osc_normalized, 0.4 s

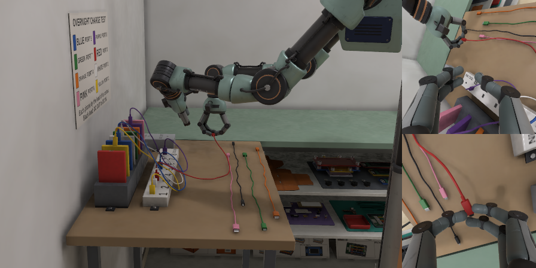R 572 -128 927, -2 9 -100, 100 6 -2, 1, tips 0 -11 130, 12 13 131, -12 1 128. L 597 83 1042, 5 -72 -69, -58 54 -60, 19, tips 0 19 146, 12 -18 146, -12 -18 146. Base. Camera -5 1410 1398, 36 -89 -27, -92 -38 1

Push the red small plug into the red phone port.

[0.029, 0.254, 0.150, 0.334, 0.116, -0.240, 1.00, 0.000, -0.016, 0.008, 0.000, 0.016, 0.010, 0.000, 0.017, 0.011, 0.075, -0.101, -0.015, 0.000, 0.000, 0.000, 0.68, 0.000, 0.000, 0.000, 0.000, 0.000, 0.000, 0.000, 0.000, 0.000, 0.000, 0.000, 0.000]
